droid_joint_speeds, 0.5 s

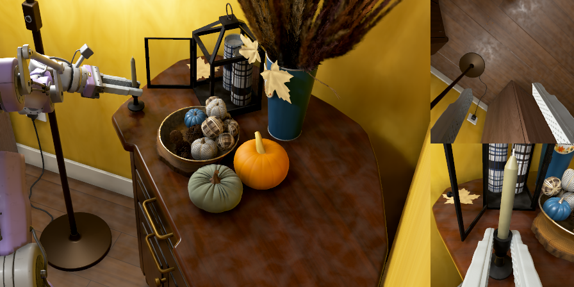R joints 19 39 124 -66 76 -85, 455 -583 72, -12 -92 -38, -99 13 0, 21. L joints -26 43 56 -5 81 27, 531 -87 261, 0 0 -100, 0 100 0, 80. Torso joints 218. Camera -895 -207 1235, 66 -29 -70, -39 -92 2

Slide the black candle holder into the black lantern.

[0.26, 0.03, 0.01, 0.03, -0.24, -0.11, 1.00, 0.00, 0.00, 0.00, 0.00, 0.00, 0.00, 0.00, 0.000]
